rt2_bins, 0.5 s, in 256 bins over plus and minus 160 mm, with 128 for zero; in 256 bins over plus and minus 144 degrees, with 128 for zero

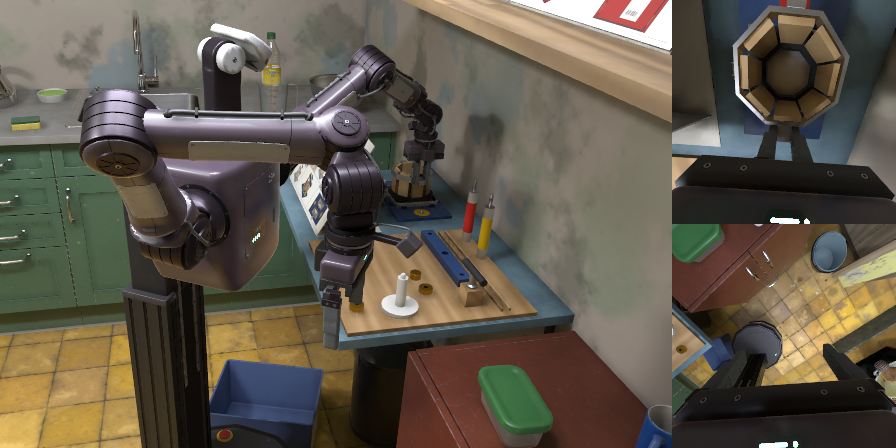R 405 -312 297, 0 0 -100, 0 -100 0, 110. L 339 697 106, 1 -1 -100, 85 53 0, 18. Base. Camera 606 -1049 842, -26 85 -46, 95 31 5

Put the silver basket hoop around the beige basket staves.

0 128 128 128 128 128 128 0 128 128 128 128 128 128 103 128 128 128
